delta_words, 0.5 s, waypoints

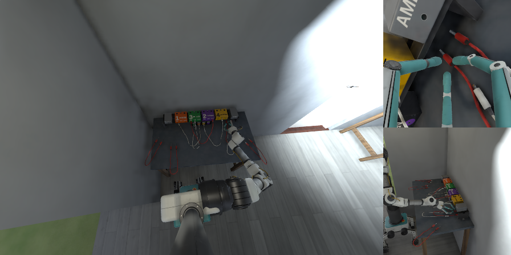R 371 1155 669, -5 56 83, 3 83 -56, 24, tips 0 -18 199, 16 9 199, -16 9 199. Base. Camera 1189, 0 88 47, 100 1 0

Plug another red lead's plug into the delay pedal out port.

R left 1 down 22 away 12 ccw 1 open 1i500501500m500500500 B500500500
